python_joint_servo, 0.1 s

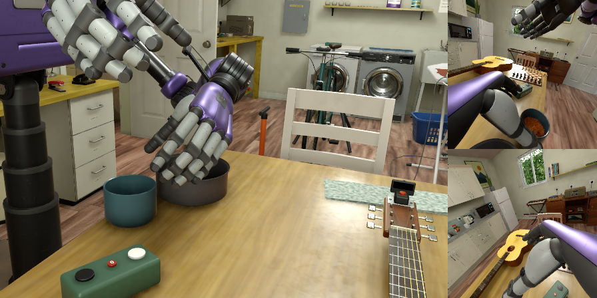R joints 128 59 -107 140 -127 107 -9, 701 -436 442, 77 12 -62, 15 -99 0, 168, tips 26 -19 216, 37 182 218, 7 183 219, -22 184 213, -49 181 180. L joints 49 10 -49 95 82 -68 15, 572 -200 158, -57 -45 -68, -54 84 -10, 168, tips 26 18 216, 37 -182 218, 7 -183 219, -22 -184 213, -49 -181 180. Torso joints 406. Camera 973 -1027 488, -26 91 -32, 96 29 4
right.servo_j([2.231, 1.035, -1.874, 2.451, -2.223, 1.871, -0.162])
right.gripper.move(0.168)
right.move_thumb(0.026, -0.019, 0.216)
right.move_index(0.037, 0.182, 0.218)
right.move_middle(0.007, 0.183, 0.219)
right.move_ring(-0.022, 0.184, 0.213)
right.move_little(-0.049, 0.181, 0.180)
left.servo_j([0.859, 0.170, -0.848, 1.657, 1.424, -1.187, 0.256])
left.gripper.move(0.168)
left.move_thumb(0.026, 0.018, 0.216)
left.move_index(0.037, -0.182, 0.218)
left.move_middle(0.007, -0.183, 0.219)
left.move_ring(-0.022, -0.184, 0.213)
left.move_little(-0.049, -0.181, 0.180)
torso.move(0.406)

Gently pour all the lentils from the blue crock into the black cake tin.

left.servo_j([0.858, 0.171, -0.848, 1.659, 1.422, -1.185, 0.258])
